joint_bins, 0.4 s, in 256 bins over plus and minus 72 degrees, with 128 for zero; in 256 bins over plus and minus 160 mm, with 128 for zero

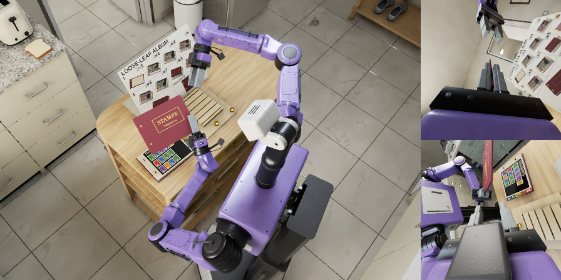R joints 134 67 48 86 14 -111 -5, 474 -301 310, -18 77 -61, 74 -30 -60, 40. L joints 49 7 87 98 118 -72 -137, 429 -192 239, 65 -53 55, 44 -33 -84, 8. Torso joints 795. Base. Camera 19 495 1453, 21 -45 -87, -88 -47 3

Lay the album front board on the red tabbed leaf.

125 141 129 139 97 117 96 108 117 130 133 132 150 130 117 1 128 128 128 128
